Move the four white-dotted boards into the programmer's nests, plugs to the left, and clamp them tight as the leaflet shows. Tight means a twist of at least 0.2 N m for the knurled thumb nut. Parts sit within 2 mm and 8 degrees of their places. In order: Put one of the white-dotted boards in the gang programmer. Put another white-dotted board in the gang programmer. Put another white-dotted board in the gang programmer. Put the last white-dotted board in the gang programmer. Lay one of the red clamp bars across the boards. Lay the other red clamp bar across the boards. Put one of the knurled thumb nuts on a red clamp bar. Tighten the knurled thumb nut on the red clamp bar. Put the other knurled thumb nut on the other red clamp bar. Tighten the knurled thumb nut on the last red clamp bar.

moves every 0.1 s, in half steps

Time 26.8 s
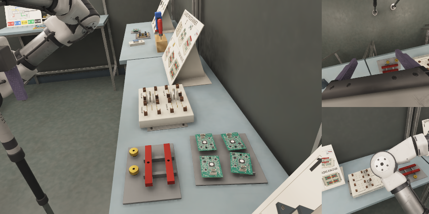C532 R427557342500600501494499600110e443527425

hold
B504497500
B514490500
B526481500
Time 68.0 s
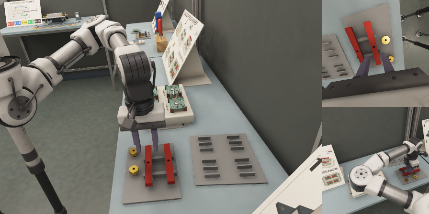C532 R485607368500600500400500497034e448544450

hold
R498510503500498500500
R499522506500496500500
R499530506
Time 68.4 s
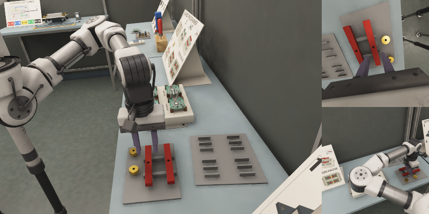C532 R485609369500600500400500495034e447545451

R499532502500498500500
R500526500
R500516500
hold
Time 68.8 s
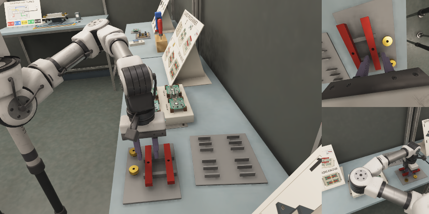C532 R485615369500600500400500494034e448548451

R500502500
R500500500500500500475
hold
hold
hold
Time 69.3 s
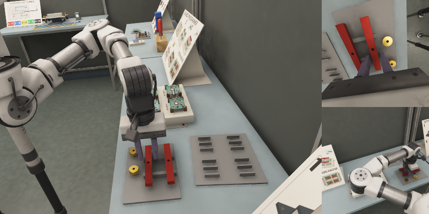C532 R485615369500600500400500494022e448548451

hold
hold
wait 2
R500482500
R500462500
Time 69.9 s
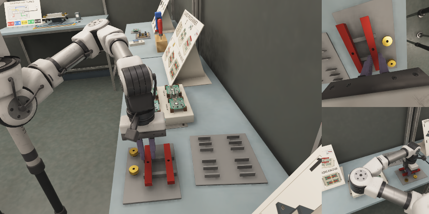C532 R485614369500600500400500495017e448547451

R499440506
R499426513
R499430530
R498446545
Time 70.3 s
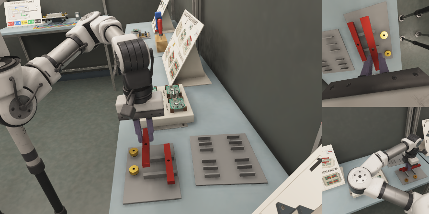C532 R485599373500600500400500495017e442541452

R499466564
R500484578500498500500
R498496598
R496498617502498501500
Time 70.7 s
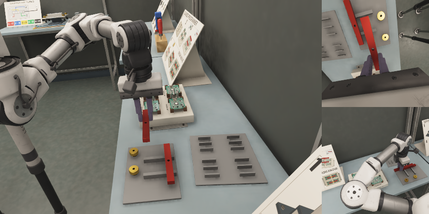C532 R484595390500600500400500494017e428544460

R497500627
R498500630
R495500631502498501500
R496500629
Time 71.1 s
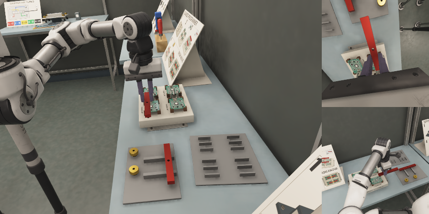C532 R484594418500600500400500493017e409550466

R497502624500498500500e433488501
R497502615e445478496
R497504595e466498499
R498510572
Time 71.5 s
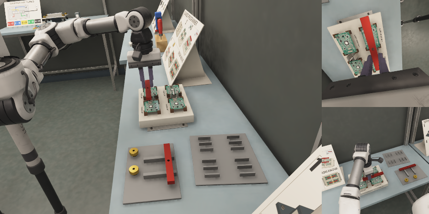C532 R483595442500600499400500492017e397550466

R501514544
R500516521
hold
hold
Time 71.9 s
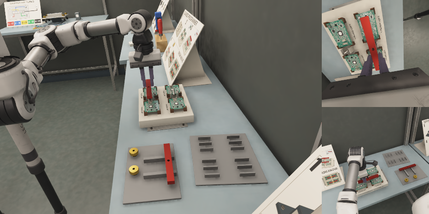C532 R483598448500600499400500492017e396552467

hold
R500500500
hold
R500504500
R500508500502500501500
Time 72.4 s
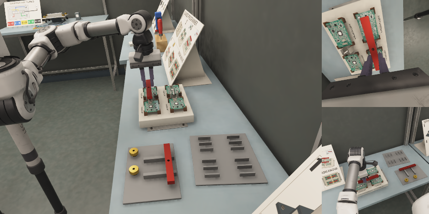C532 R483599448500600500400500492017e396552467

R500508500
R501506498
R500506500
R500506500
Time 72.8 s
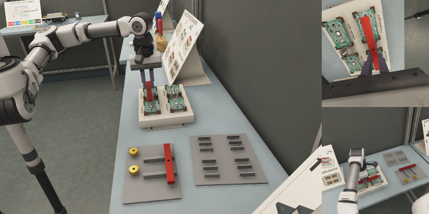C532 R483600448499600500400500492017e396553467

R500508500
R500510500
R500512500
R500512500
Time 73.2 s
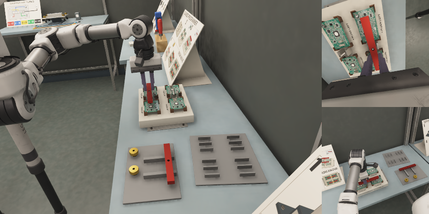C532 R483603448500600500400500492017e396554467

R500510500
R500510500
R500512500
R500510500
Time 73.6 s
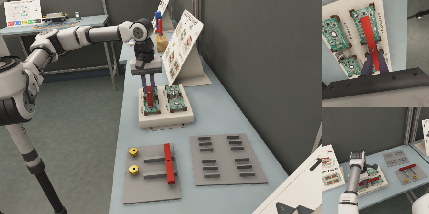C532 R483605448500600500400500492017e396555467

R500506500
R500502500500500500519
R500502500
hold
hold
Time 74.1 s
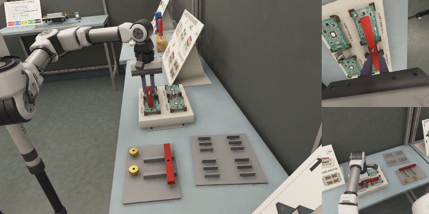C532 R483606448500600500400500492017e396556467

hold
hold
hold
hold
R500486500
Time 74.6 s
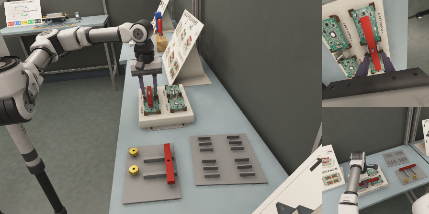C532 R483606448500600500400500492036e396555467

R501470498
R503466483500500500497
R507470463
R514480434
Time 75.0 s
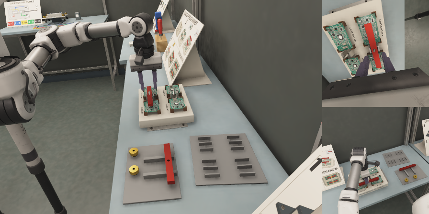C532 R484599444500600500400500492036e398552467

R517488409
R521496393
R523500385498502499500
R523500382
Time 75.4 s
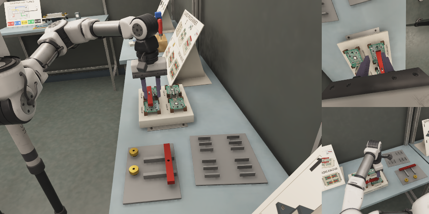C532 R488598422500600501400500492033e410548465

R523500382498502499500
R522500384
R522500384498502499500
R521500385
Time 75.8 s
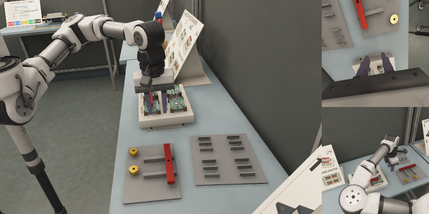C532 R493598397500600500400500494033e429543459

R520502392500502500500
R519508405
R516516422
R511528444
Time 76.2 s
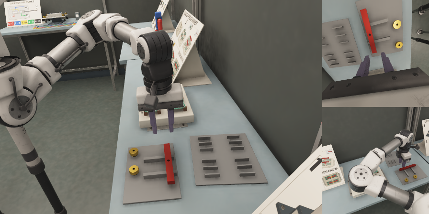C532 R497600376500600501400500494033e446540450

R507536463
R504532481
R502520492
R501510498
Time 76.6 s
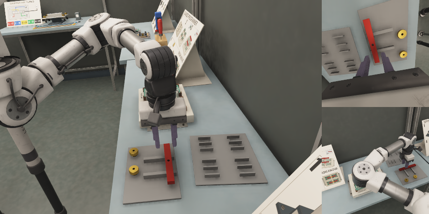C532 R498606370500600501400500494033e451543447

R500504500
hold
hold
R502510501498500499500
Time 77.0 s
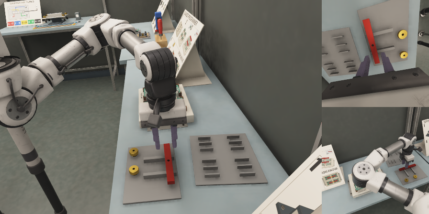C532 R498607370500600501400500494033e451543447

R503524499
R503534499
R503536499
R500526500
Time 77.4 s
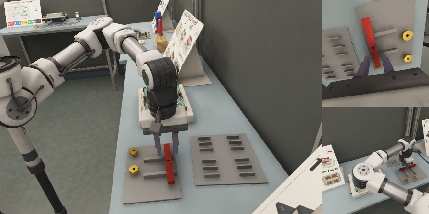C532 R498613370500600500400500494033e452546447

R500516500
R500508500
hold
hold
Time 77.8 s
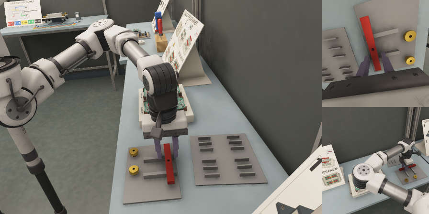C532 R498615370500600500400500494033e453547448

R500500500500500500476
hold
hold
hold
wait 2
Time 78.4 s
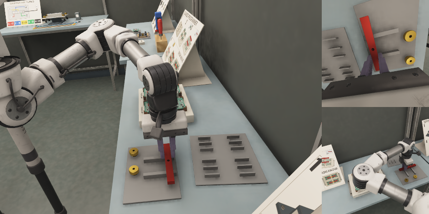C532 R498615370500600500400500494017e453547448

hold
hold
R500484500
R499466502
R500444504
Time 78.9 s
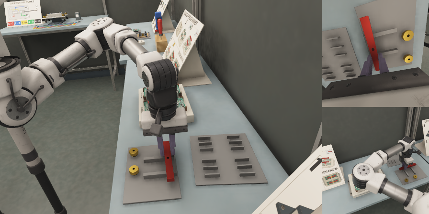C532 R498612370500600500400500494017e452546448

R501430510
R502430522
R503442536
R506460551
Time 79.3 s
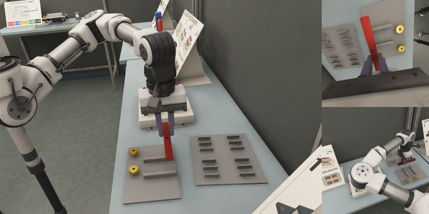C532 R499598375501600500400501494017e447540449

R505478565
R507490582
R510498597500498500500
R510500609
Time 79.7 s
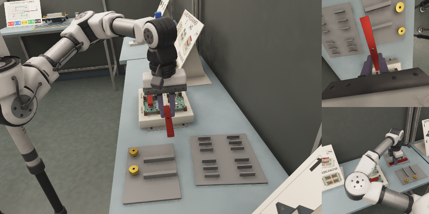C532 R500595392500600499400500494017e436542456

R510500616502498501500
R511500619
R511500619
R510500616500498500500
